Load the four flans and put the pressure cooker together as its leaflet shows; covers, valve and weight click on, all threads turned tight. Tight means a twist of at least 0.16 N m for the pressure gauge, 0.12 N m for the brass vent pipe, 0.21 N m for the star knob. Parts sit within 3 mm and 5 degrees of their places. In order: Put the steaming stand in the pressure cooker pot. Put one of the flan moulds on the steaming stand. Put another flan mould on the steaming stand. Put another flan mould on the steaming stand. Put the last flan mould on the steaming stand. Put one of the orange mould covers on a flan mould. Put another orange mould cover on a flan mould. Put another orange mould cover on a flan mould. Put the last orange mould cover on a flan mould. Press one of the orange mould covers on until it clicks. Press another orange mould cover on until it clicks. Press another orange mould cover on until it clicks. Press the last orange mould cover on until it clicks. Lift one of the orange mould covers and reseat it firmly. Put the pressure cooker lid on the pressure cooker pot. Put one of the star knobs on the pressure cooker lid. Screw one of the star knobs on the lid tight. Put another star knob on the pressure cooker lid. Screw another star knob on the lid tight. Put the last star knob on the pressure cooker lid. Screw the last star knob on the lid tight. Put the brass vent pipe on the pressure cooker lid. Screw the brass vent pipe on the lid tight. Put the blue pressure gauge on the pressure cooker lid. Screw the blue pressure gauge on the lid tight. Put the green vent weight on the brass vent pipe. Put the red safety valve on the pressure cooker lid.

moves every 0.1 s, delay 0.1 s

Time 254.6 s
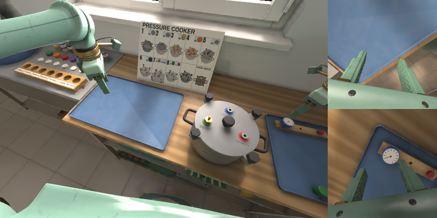C553 R634606323499600500588501547057e633538251 L444589341500600500531500405056e387533296 E508554

R506521501500484499500
R501509500500493499500
R499502500
hold
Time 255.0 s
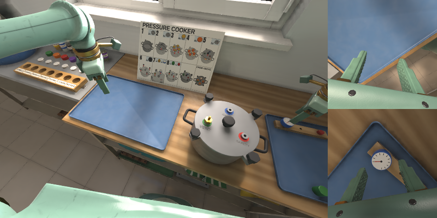C553 R638613323500600499576501565057e632541253 L444589341500600500531500405056e387533296 E508554

hold
hold
R499513500
R498525499
R498527499
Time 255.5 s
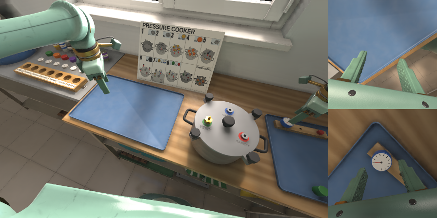C553 R637615323500600500576500565057e632542254 L444589341500600500531500405056e387533297 E508554

R500522499
R500513499
R500504500
hold
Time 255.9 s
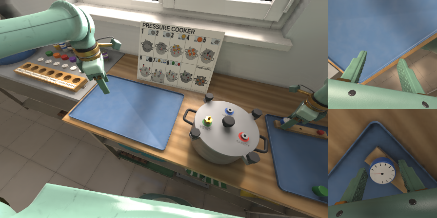C553 R637625323500600499576501565057e631546255 L444589341500600500531500405056e387533296 E508554

hold
R500499499501500500460
R500499499501500500460
R500500499500500500460
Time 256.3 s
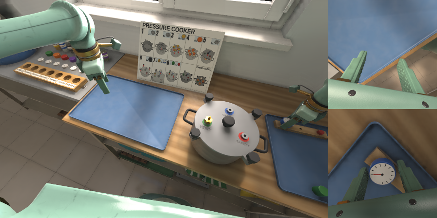C553 R637625323500600500576500565043e631546255 L444589341500600500531500405056e387533296 E508554

R499500500500500500490
R499497500500500500490
R500485500500500500490
R498470500
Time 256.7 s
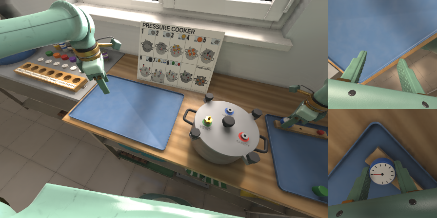C553 R637624323500600500576500565043e631546255 L444589341500600500531500405056e387533296 E508554

R485462501
R471463503
R460479505
R456496506
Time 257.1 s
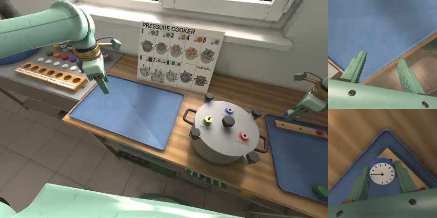C553 R629609324500600501576499564043e632540253 L444589341500600500531500405056e387533297 E508554

R467511504
R484519501
R495514500
hold
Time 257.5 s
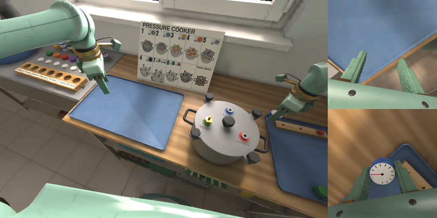C553 R617615325500600500576500565043e631542256 L444589341500600500531500405056e387533296 E508554

hold
hold
B500500499
B500500491
B501500475
